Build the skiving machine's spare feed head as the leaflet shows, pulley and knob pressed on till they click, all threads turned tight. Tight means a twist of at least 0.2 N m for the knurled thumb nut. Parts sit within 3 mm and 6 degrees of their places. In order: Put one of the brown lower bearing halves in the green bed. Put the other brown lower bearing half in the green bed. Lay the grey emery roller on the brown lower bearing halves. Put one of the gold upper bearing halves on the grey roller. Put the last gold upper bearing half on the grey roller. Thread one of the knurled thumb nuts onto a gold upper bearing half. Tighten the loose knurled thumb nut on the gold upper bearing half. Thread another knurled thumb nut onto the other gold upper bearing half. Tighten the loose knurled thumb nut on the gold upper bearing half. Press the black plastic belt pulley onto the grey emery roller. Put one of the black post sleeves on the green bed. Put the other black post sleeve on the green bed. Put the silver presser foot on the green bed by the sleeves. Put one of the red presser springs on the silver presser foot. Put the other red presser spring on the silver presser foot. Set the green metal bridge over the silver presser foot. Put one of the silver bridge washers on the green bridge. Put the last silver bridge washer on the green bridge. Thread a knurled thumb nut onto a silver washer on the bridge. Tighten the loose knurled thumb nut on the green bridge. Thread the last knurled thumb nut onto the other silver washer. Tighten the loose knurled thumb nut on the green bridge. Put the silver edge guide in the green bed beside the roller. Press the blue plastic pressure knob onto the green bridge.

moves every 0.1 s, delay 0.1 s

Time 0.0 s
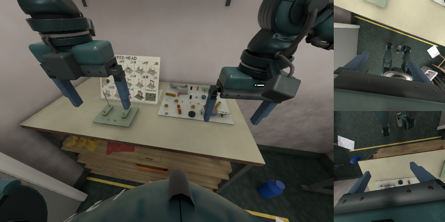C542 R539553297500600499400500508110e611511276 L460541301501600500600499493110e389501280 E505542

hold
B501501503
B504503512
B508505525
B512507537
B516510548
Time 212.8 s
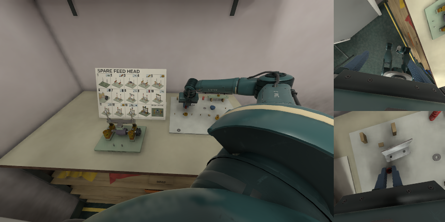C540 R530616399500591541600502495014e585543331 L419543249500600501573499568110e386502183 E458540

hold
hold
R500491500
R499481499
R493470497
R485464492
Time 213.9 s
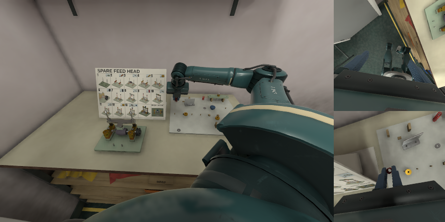C540 R506592386501591541600502495014e576540337 L419543249500600501573500568110e386502183 E458540

R445486472
R446485471e456493517
R446485471e453491515
R446485471e450492512
R446486472e448491508
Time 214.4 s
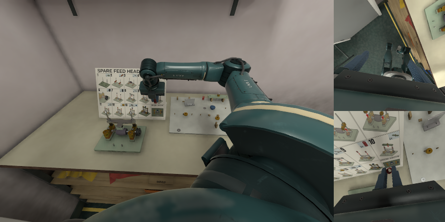C540 R476584370501591541600501495014e551536346 L419543249500600501573500568110e386502183 E458540

R446485471500499500500e445491504
R446485471
R447485472
R446485472
R448486472
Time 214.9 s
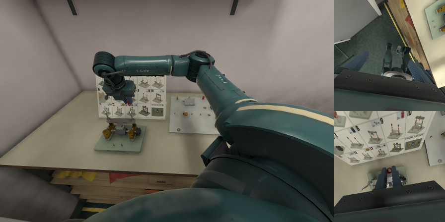C540 R447575354501591541600501495014e520531344 L419542249500600501573500568110e386501183 E458540

R451487473
R459490478
R468495483501499501500
R481503490
R493508497
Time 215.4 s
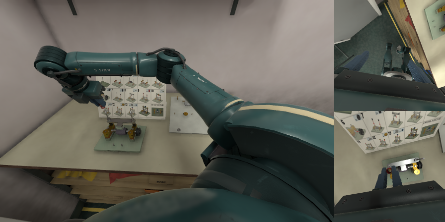C540 R427572343501591541600501496014e500529336 L419542249500600501573499568110e386501183 E458540

R499507500
hold
hold
hold
R500500500
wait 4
R500503505
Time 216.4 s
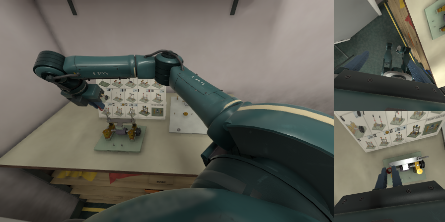C540 R426574343500591541600501496014e500530336 L419542249500600501573499568110e386501183 E458540

R500505510
R500505510500500499500
R499504507
R499505503
R500507501
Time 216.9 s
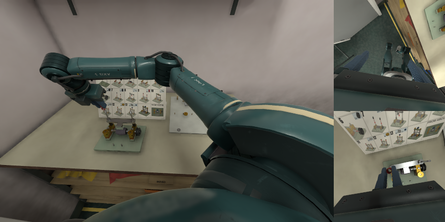C540 R426576347501591541600500496014e500531336 L419542249500600501573499568110e386501183 E458540

R500508500
R500509500
R500510500
R500509500
R500505500
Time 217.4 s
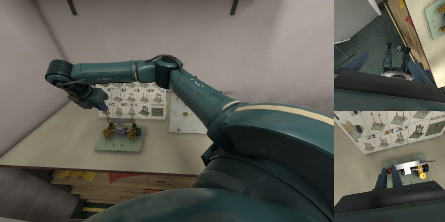C540 R426581347501591541600501496014e500534337 L419542249500600501573499568110e386501183 E458540

hold
hold
hold
R500507500
R500514500
R500518500
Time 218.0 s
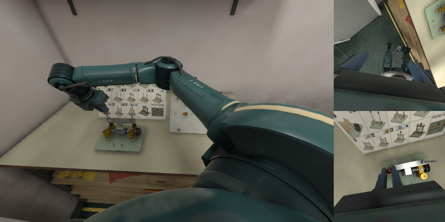C540 R426584347501591541600501496014e500535337 L419542249500600501573499568110e386501183 E458540

R500518500
R500513500
R500509500
R500504500
hold
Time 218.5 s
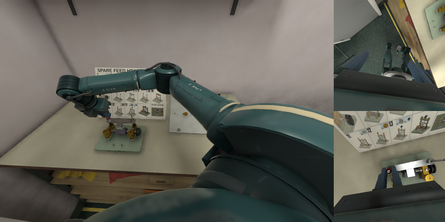C540 R426591347501591541600501496014e500538337 L419542249500600501573499568110e386501183 E458540

hold
R500502500499500500510
hold
hold
R500499500
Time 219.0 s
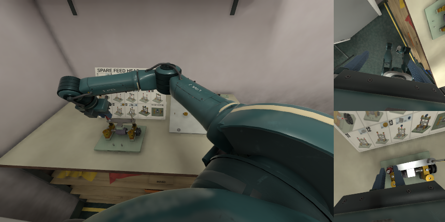C540 R426591347501591541600501496024e500539337 L419542249500600501573499568110e386501183 E458540

hold
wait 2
R500492496
R500483491
R501474486
R505468484500501500500
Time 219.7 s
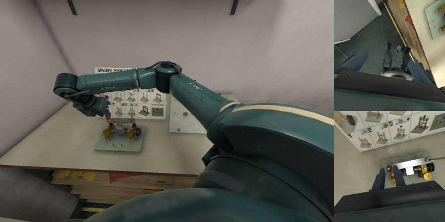C540 R426586344501591541600501496024e500535337 L419542249500600501573499568110e386501183 E458540

R520465488500502500500e515479506
R537470496500504500503e529472511
R549485507499506500500e541481515
R555500516499507500500
R556507521499508499500
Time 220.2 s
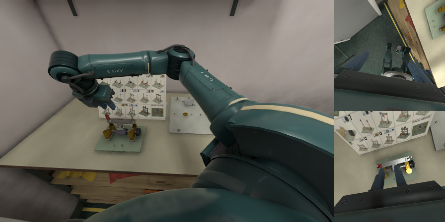C540 R444573342503591541599502489027e517527343 L419543249500600501573499568110e386502183 E458540

R556509522499509499500
R557510522500509499500
R556509522500509499500
R555509522500510500500
R556509523499510500500
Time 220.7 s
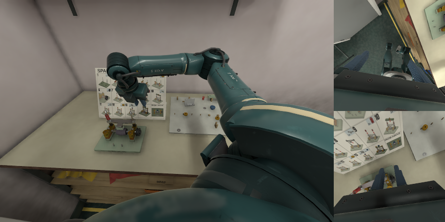C540 R474577355510591540596501473027e546531346 L419543249500600501573499568110e386502183 E458540

R554508525499510499500e550504491
R552508528500510499500
R549507531500510499500
R549508534500511499500
R547507537500511500500
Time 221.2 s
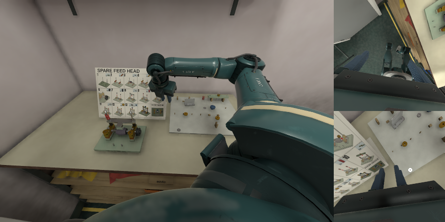C540 R503582370518592536589501455027e570535340 L419543249500600501573499568110e386501183 E458540

R545507538500510500500
R544507538500510500500
R545506538500510499500
R545506538501509499500
R545507538501508500500e507500495
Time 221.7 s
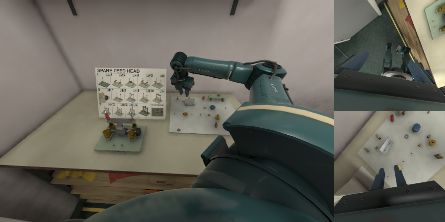C540 R528586392525592531579500438027e580538335 L419543249500600501573499568110e386501183 E458540

R544507538500508500500e503499498
R544506539500508500500e498499501
R544507539500507500500
R543508537501506500500
R539516534501505499500
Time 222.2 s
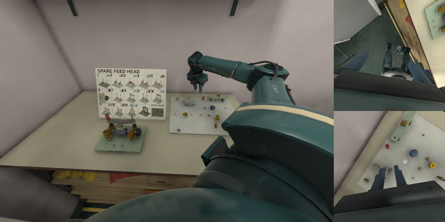C540 R553590413529592527569500427027e578538336 L419543249500600501573499568110e386502183 E458540

R532525529501503499500
R520530519
R508529510501500500500
R501522504
R499514501
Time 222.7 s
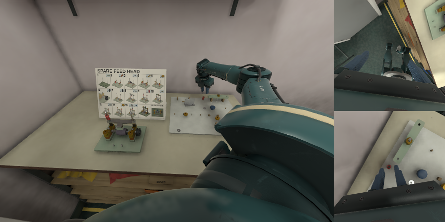C540 R566604424530592526565500424027e572542339 L419543249500600501573499568110e386502183 E458540

R499507500
hold
hold
hold
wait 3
R500504502
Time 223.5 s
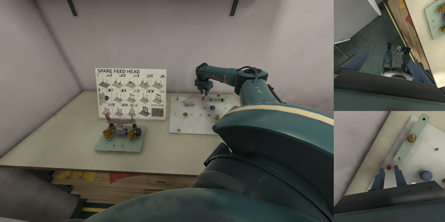C540 R566607424530592526565500424027e572543339 L419543249500600501573499568110e386502183 E458540

R501508504
R502513504500501500500
R501515504
R500515502
R500513501
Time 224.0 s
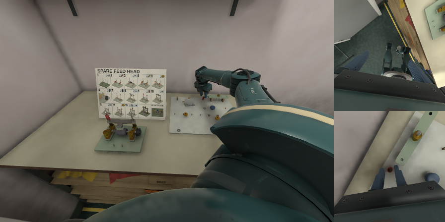C540 R566614426530592526565500424027e568546341 L419543249500600501573499568110e386502183 E458540

R500509500
R500506500
hold
hold
R500500500500500500473
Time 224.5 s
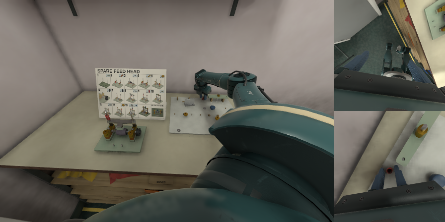C540 R566617426530592526565500424027e567547341 L419543249500600501573499568110e386502183 E458540

hold
hold
hold
hold
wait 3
R499491499
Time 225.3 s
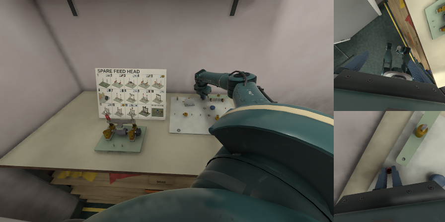C540 R566617426530592526565500424014e567547341 L419543249500600501573499568110e386502183 E458540

R496482497
R486478489500498500500
R474479481500496500500
R464479473500494500500
R457480468500493500500
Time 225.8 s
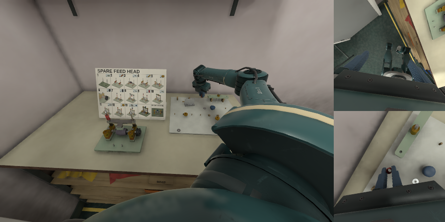C540 R558607420529591528568501427014e575542337 L419543249500600501573499568110e386502183 E458540

R454480466500491500500e512492494
R454480465499490500500e507492497
R453480464499489501500
R453480465499489501500
R453479466499489500500
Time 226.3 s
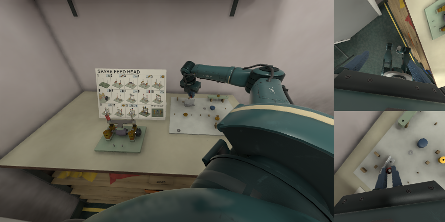C540 R533596401523591533581501441014e579539335 L419544249500600501573499568110e386502183 E458540

R452479465499488500500
R452480465499487500500e485493507
R452480465500487500500e483492509
R454479465500488500500e479492510
R453479465499488500500e475490511
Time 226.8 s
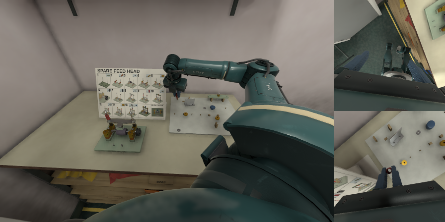C540 R508583381515591538592501461014e570535340 L419543249500600501573499568110e386502183 E458540

R453479465499488500500e471488511
R452479465500488500500
R453479465500489500500
R453479465499490500500
R453479465500490501500
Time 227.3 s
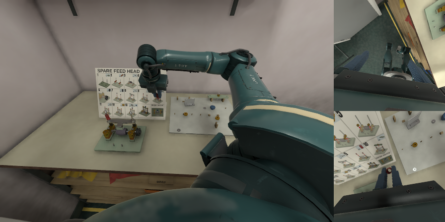C540 R482571361507591540598501482014e550529345 L419543249500600501573500568110e386502183 E458540

R454481465500491501500e457478500
R456488466500493500500e457477497
R459498469500495500500e458486496
R471514479
R486525490
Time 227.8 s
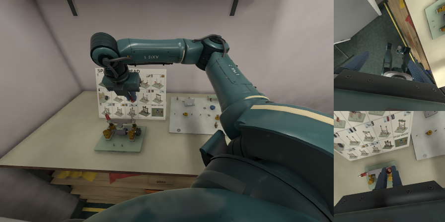C540 R458566343501591541600500496014e528521344 L419543249500600501573499568110e386502183 E458540

R495523497
R499515499
R500508500500499500500
hold
hold
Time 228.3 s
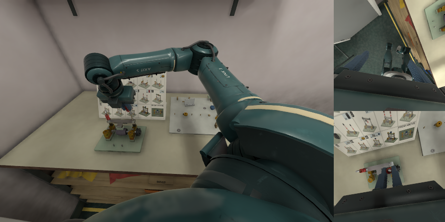C540 R456575341501591541600501496014e527525345 L419543249500600501573499568110e386502183 E458540

hold
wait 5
R501502505
R501504510
R501504510
R501504507
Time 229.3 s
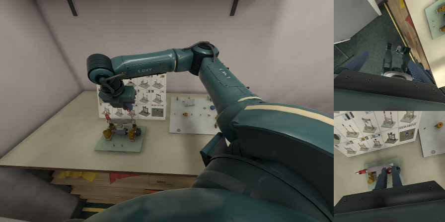C540 R456576344501591541600501496014e528525345 L419543249500600501573499568110e386502183 E458540

R500505503
R500507501
R500509500
R500509500
R500509500
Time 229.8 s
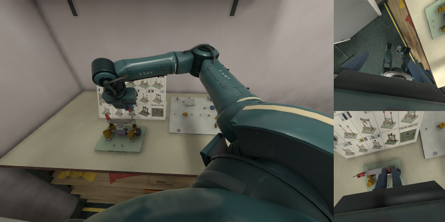C540 R457580345501591541600501496014e528528345 L419543249500600501573499568110e386502183 E458540

R500508500
R500505500
hold
hold
hold
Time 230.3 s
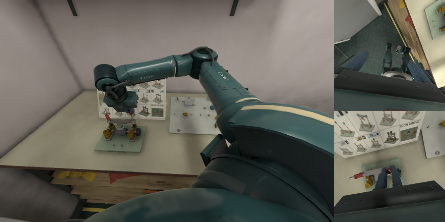C540 R457582345501591541600501496014e528529346 L419543249500600501573499568110e386502183 E458540

R500507500
R500514500
R500518500
R500518500
R500514500
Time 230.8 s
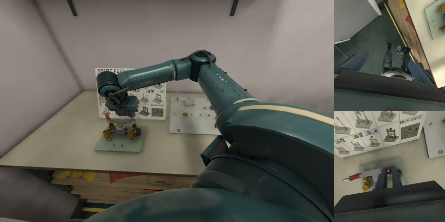C540 R457589345501591541600501496014e528532346 L419543249500600501573499568110e386502183 E458540

R500509500
R500504500
hold
hold
R500501500
R500502500
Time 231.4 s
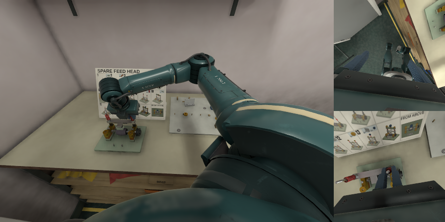C540 R456592345501591541600501496014e528533346 L419543249500600501573499568110e386502183 E458540

hold
hold
hold
R500501500500500500510
hold
hold
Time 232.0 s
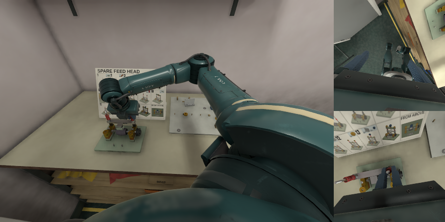C540 R456592345501591541600501496020e527534346 L419543249500600501573499568110e386502183 E458540

hold
hold
hold
R500491497
R500482494e500489499
R499471491e499483498
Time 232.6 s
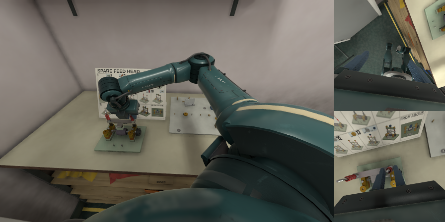C540 R457589344501591541600501496024e527531346 L419543249500600501573499568110e386502183 E458540

R499463488e497482497
R501454485e498478496
R506450485e503469494
R522457493e521470495
R540471502500501500505e540483498
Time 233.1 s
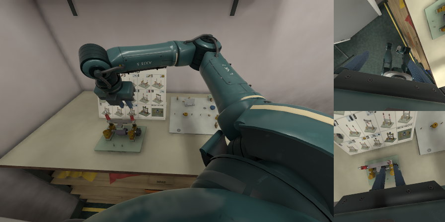C540 R461565338501591541600501496024e531518344 L419543249500600501573499568110e386502183 E458540

R551492512
R554509518
R554517521
R554518521
R554517520
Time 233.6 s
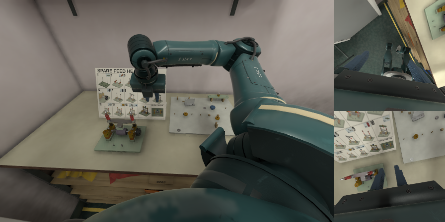C540 R490568347501591541600501496029e563525341 L419543249500600501573499568110e386502182 E458540

R554517521
R554517521
R554517522
R552516525
R550516528
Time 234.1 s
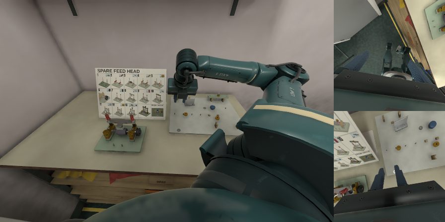C540 R519577360500591541600502496029e592539325 L419543249500600501573499568110e386502183 E458540

R548515532
R547514535e522515471
R545514536e514513479
R543514537501501500500
R544513538
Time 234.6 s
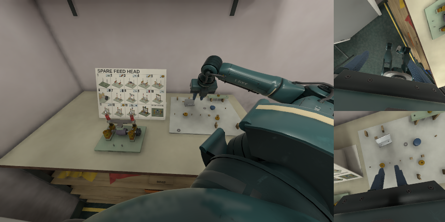C540 R544585379500591541600502495029e603546311 L419543249500600501573499568110e386502183 E458540

R543513538
R543513539
R543513538e498501503
R542513538e495501508
R542513538501500500500e493498511
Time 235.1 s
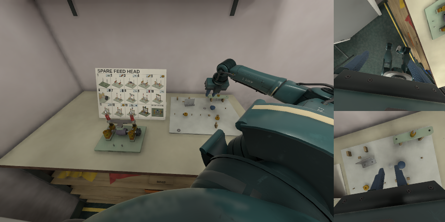C540 R569593401500591541600502495029e603546311 L419543249500600501573499568110e386502183 E458540

R540512537
R538511535
R531509530
R523506523
R515504516
